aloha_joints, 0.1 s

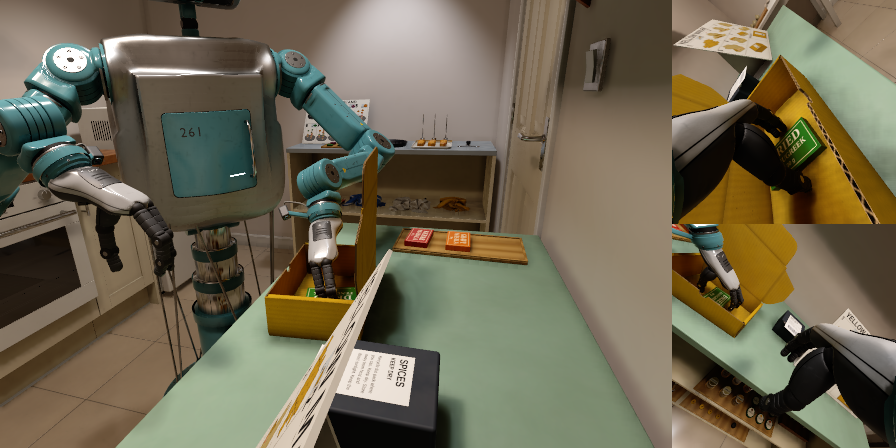R joints 38 38 -22 109 57 -77 -7, 516 -201 951, 8 7 -99, 74 67 10, 69, tips 15 5 124, 21 89 125, 4 89 125. L joints 48 30 -67 101 20 -63 33, 508 96 808, 11 14 -98, -85 52 -2, 78, tips 15 1 124, 21 -92 126, 3 -91 126. Torso joints 313. Base. Camera 1070 -207 1162, -82 47 -32, 50 86 -3
[0.834, 0.530, -1.168, 1.757, 0.355, -1.102, 0.569, 0.81, 0.015, 0.001, 0.124, 0.021, -0.092, 0.126, 0.003, -0.091, 0.126, 0.661, 0.659, -0.389, 1.910, 0.992, -1.336, -0.128, 0.72, 0.015, 0.005, 0.124, 0.021, 0.089, 0.125, 0.004, 0.089, 0.125, 0.313, 0.000, 0.000, 0.000]

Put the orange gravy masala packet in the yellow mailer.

[0.840, 0.533, -1.165, 1.772, 0.362, -1.117, 0.569, 0.79, 0.015, -0.002, 0.124, 0.021, -0.092, 0.126, 0.004, -0.092, 0.126, 0.661, 0.659, -0.389, 1.911, 0.992, -1.336, -0.128, 0.72, 0.015, 0.005, 0.124, 0.021, 0.088, 0.125, 0.004, 0.089, 0.125, 0.313, 0.000, 0.000, 0.000]
